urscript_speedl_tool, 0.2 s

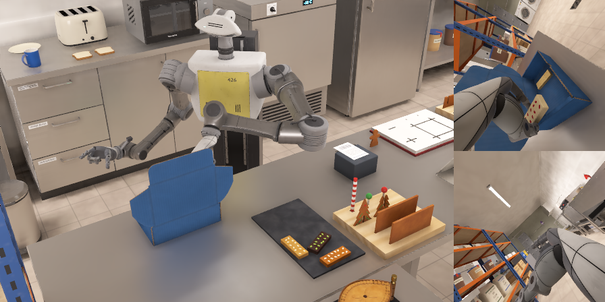R -639 1134 1906, -8 -3 -100, -94 -34 8, 74, tips 9 -10 133, 17 112 134, 7 48 80, -11 44 71. L -107 933 1414, 29 88 -39, 78 2 62, 18, tips 15 -26 134, 17 -73 135, 7 -49 68, -11 -46 60. Base. Camera 1897, -2 50 86, 100 4 0

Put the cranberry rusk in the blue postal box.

speedl(in_tool([-0.002, 0.001, -0.001, 0.00, 0.00, 0.00]), a=5) # right
rq_move(73) # right
set_thumb([0.000, 0.000, 0.000]) # right
set_index([0.000, 0.000, 0.000]) # right
set_middle([0.000, 0.000, 0.000]) # right
set_ring([0.000, 0.000, 0.000]) # right
speedl(in_tool([0.054, -0.215, 0.012, 0.28, -0.20, 0.50]), a=5) # left
rq_move(248) # left
set_thumb([0.000, 0.000, 0.000]) # left
set_index([0.000, 0.000, 0.000]) # left
set_middle([0.000, 0.000, 0.000]) # left
set_ring([0.000, 0.000, 0.000]) # left
set_base([0.000, 0.000, 0.00])
